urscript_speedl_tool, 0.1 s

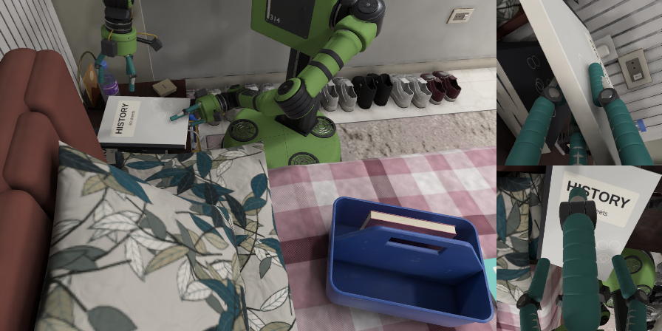R -317 682 794, -15 97 -19, -73 2 68, 85. L -190 848 802, -85 1 -53, 1 -100 -3, 22. Camera 1016, 4 80 60, 100 -5 0

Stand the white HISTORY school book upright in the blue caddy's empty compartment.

speedl(in_tool([0.023, -0.001, -0.083, 0.00, 0.00, 0.00]), a=5) # right
rq_move(43) # right
speedl(in_tool([0.000, 0.088, 0.002, 0.00, 0.00, 0.00]), a=5) # left
rq_move(255) # left
